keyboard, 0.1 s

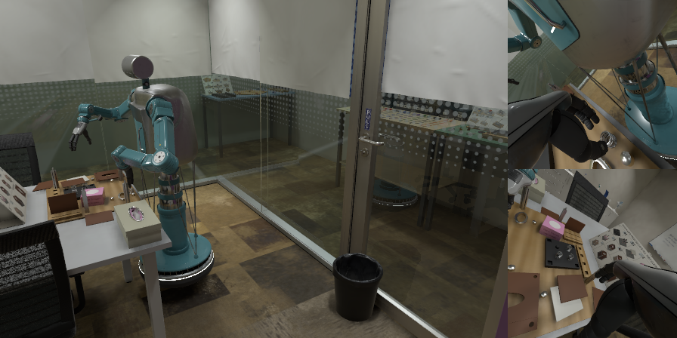R -1001 568 2022, 0 100 0, -27 0 -96, 96, tips 15 -20 119, 21 113 120, 4 114 121. L -662 705 1772, 0 100 0, 27 0 -96, 32, tips 15 -24 124, 24 -70 125, 7 -70 125. Base. Camera 1517, -1 34 94, 100 2 0

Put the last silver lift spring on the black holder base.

L> x1
